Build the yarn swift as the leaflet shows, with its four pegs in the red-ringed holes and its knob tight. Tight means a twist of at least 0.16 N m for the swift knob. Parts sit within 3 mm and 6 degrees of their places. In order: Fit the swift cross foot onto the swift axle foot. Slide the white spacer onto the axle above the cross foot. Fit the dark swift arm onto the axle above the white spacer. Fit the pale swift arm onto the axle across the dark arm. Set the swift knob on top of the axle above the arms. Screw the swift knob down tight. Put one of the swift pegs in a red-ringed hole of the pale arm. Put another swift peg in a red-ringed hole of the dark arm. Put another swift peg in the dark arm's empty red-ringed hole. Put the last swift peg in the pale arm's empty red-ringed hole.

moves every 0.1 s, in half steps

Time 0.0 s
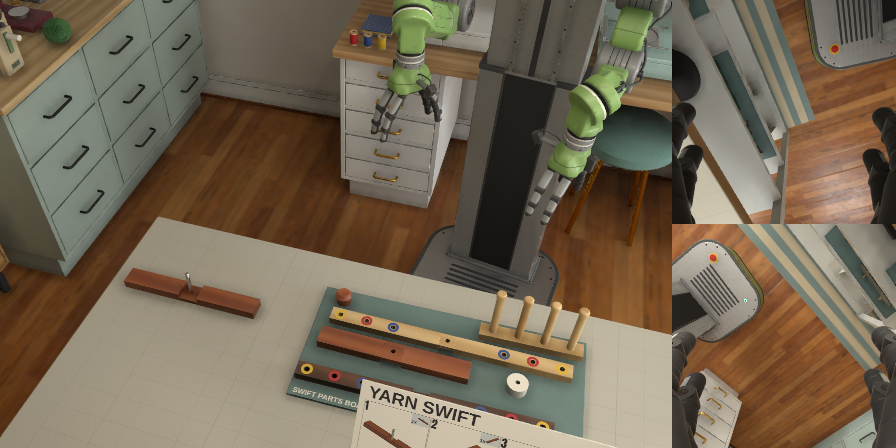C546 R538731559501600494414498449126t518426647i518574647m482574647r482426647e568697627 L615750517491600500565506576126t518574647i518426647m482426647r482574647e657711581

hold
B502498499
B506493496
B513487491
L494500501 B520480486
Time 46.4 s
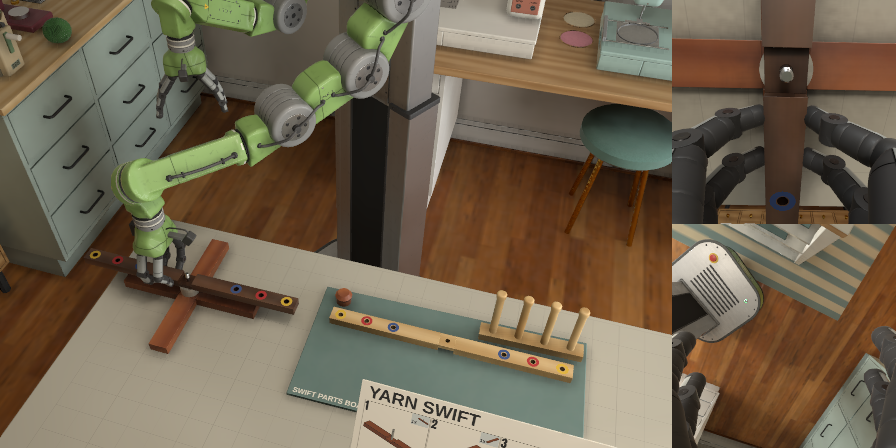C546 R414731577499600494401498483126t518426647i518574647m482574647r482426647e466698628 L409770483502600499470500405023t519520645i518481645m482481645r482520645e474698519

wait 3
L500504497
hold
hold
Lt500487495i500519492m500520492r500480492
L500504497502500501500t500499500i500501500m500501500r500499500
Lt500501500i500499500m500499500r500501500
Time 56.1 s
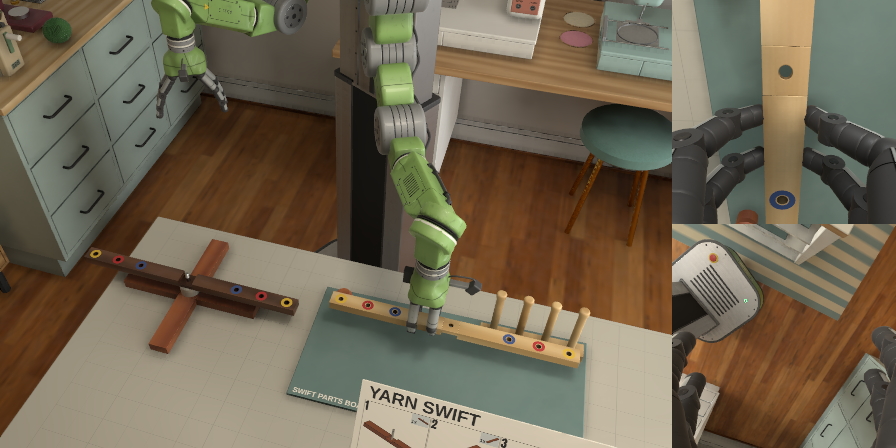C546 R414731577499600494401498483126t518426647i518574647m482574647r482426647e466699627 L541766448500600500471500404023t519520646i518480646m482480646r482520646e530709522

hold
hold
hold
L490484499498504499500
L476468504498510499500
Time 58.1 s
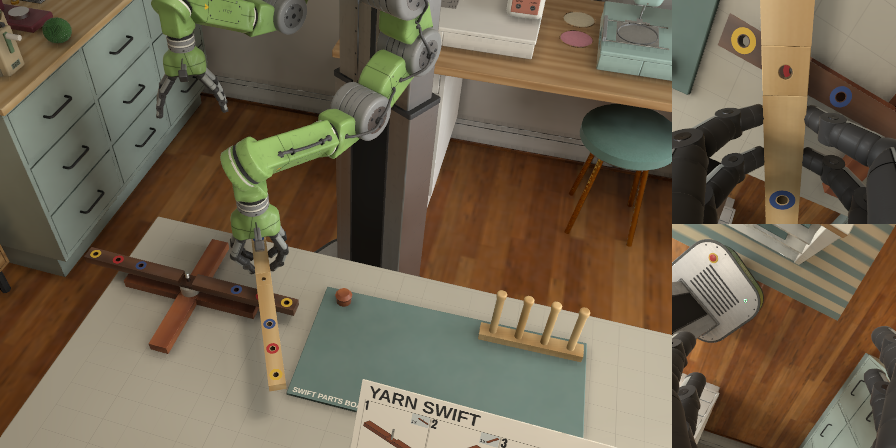C546 R414731577499600494401498483126t518426647i518574647m482574647r482426647e466699627 L460755478501600499401501483023t519520646i518480646m482480646r482520646e511705532

L383508540499546502500
L383508540499546502500
L384508539500544503500
L398512535500538503500
L416520529500532503500
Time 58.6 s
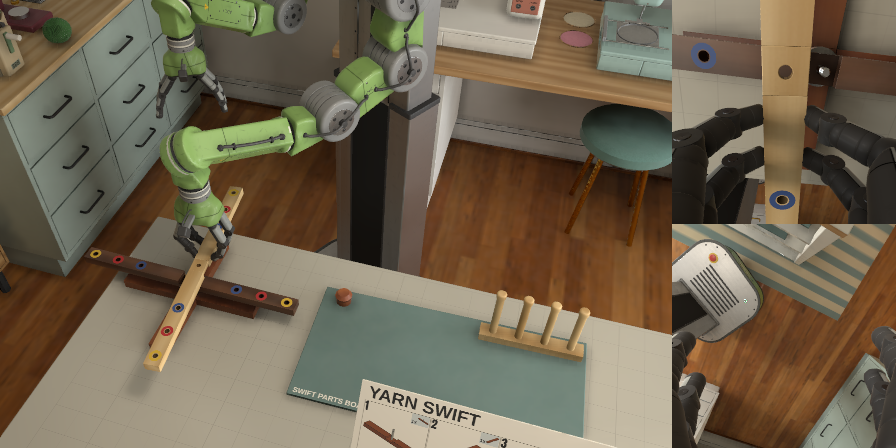C546 R414731577499600494401498483126t518426647i518574647m482574647r482426647e466699628 L431757488501600499402501522023t519520646i518480646m482480646r482520646e495703529

L447532516500520503500
L475536505500510503500
L493526499
hold
hold
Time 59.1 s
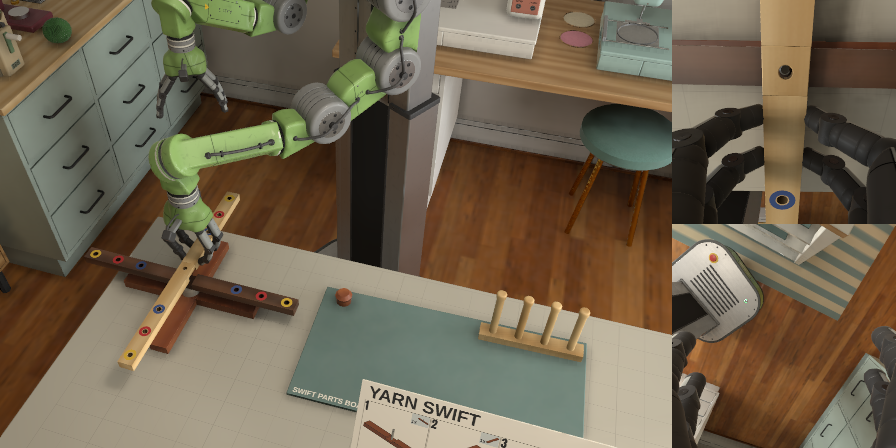C546 R415731577499600494401498483126t518426647i518574647m482574647r482426647e466699628 L424762491500600499405500531023t519520646i518480646m482480646r482520646e491704528

hold
hold
hold
L498502496
L498500496
hold
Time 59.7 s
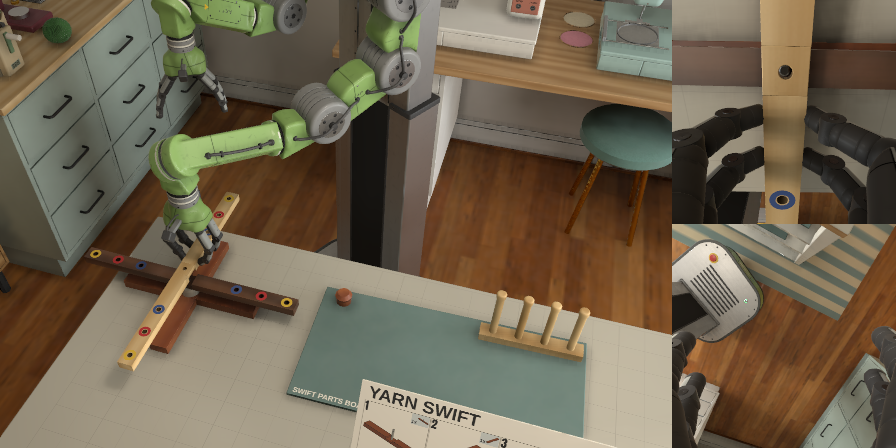C546 R414731577499600494401498483126t518426647i518574647m482574647r482426647e466699628 L424762491500600499405500531023t519520646i518480646m482480646r482520646e491704528

hold
hold
L501506498
L501508498
L501510498
L500510497
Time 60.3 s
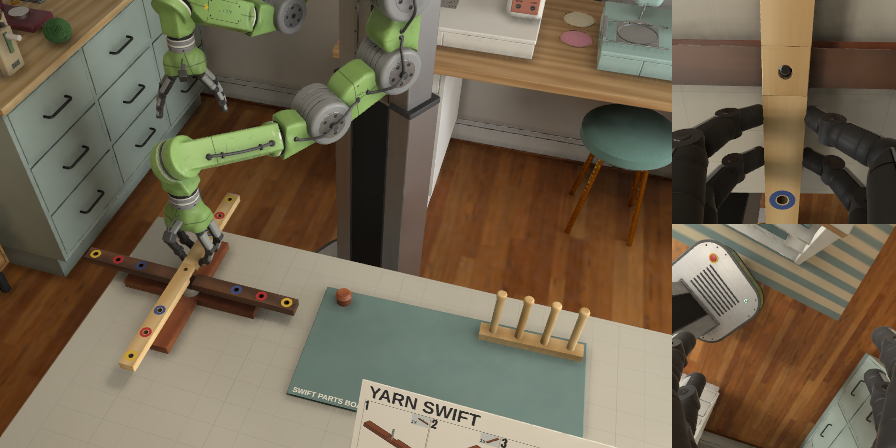C546 R414731577499600494401498483126t518426647i518574647m482574647r482426647e466699628 L424764491500600499405500531023t519520646i518480646m482480646r482520646e491704528

L500514497
L500516497
L498518499
L497516500
L497514500
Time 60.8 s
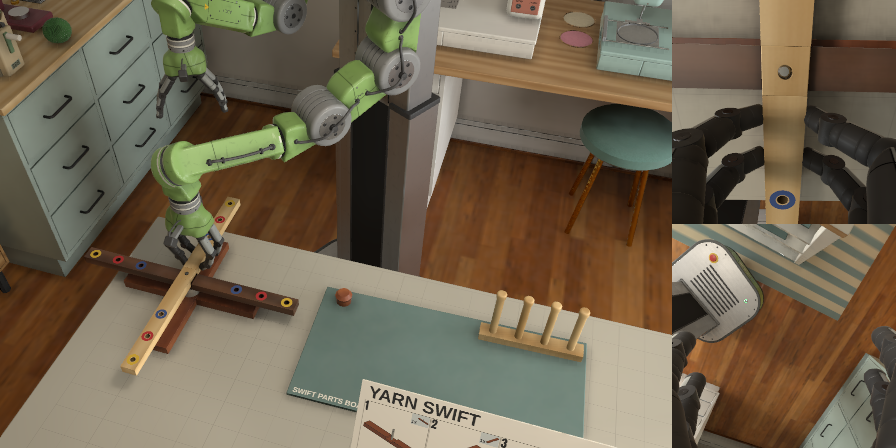C546 R414731577499600494401498483126t518426647i518574647m482574647r482426647e466699628 L424767492500600499405500531023t519519646i518480646m482480646r482520646e491705529

L498512499
L501508498
L504506498i500534482m500534482r500466482
L505506497
L505506494
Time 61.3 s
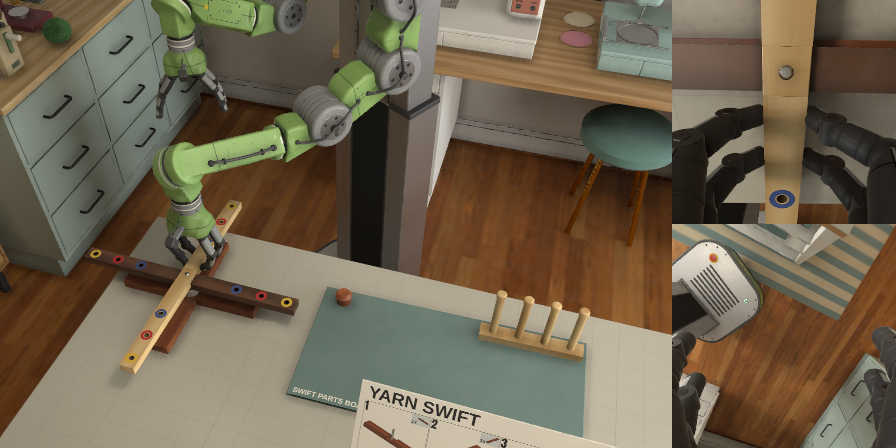C546 R414731577499600494401498483126t518426647i518574647m482574647r482426647e466699628 L425768492499600499405500531023t519520646i518480646m482480645r482520645e492706529

L502506494
L498504493
L495502493t500476489i500535482r500465481
L493500496
L493502499
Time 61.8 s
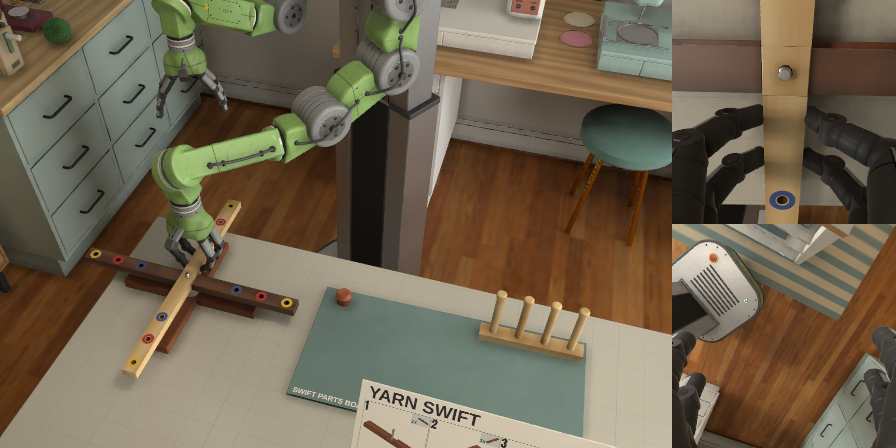C546 R415731577499600494401498483126t518426647i518574647m482574647r482426647e466699628 L424768491500600499405500531023t519520646i518480646m482480645r482520645e491706528

L496504499
L501508498
L503510497
L503510497
hold
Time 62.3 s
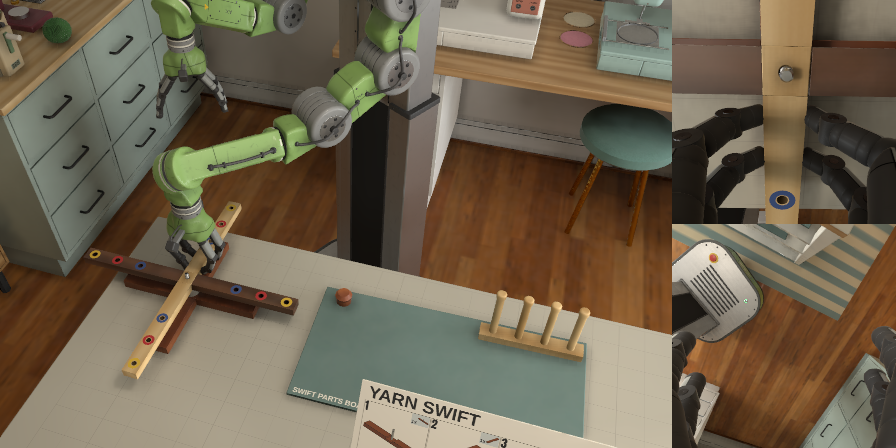C546 R414731577499600494401498483126t518426647i518574647m482574647r482426647e466699628 L424770491499600499405500531023t519520646i518480646m482480645r482520645e491706529

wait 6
L500504497t500488496i500519493m500519493r500481493
Lt500499500i500501500m500501500r500499500
Lt500501500i500499500m500499500r500501500
Lt500501500i500499500m500499500r500501500
Lt500502500i500499500m500499500r500501500
